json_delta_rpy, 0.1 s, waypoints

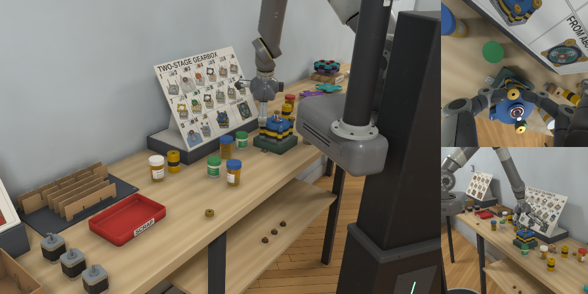R 566 62 108, 22 -11 -97, 88 -41 25, 25, tips 0 -25 158, 30 124 157, 0 23 161, -30 123 158. Base. Camera -662 644 647, 85 -29 -44, -32 -95 1

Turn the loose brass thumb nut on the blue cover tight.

{"arm": {"position": {"x": -0.3, "y": -1.6, "z": 0.6}, "rotation": {"roll": 0.0, "pitch": 0.0, "yaw": 18.0}, "thumb": {"thumb_x": 0.0, "thumb_y": 0.2, "thumb_z": 0.0}, "index": {"index_x": 0.0, "index_y": -0.1, "index_z": 0.2}, "middle": {"middle_x": 0.0, "middle_y": -0.6, "middle_z": 0.2}, "ring": {"ring_x": 0.0, "ring_y": 0.9, "ring_z": -0.7}}}
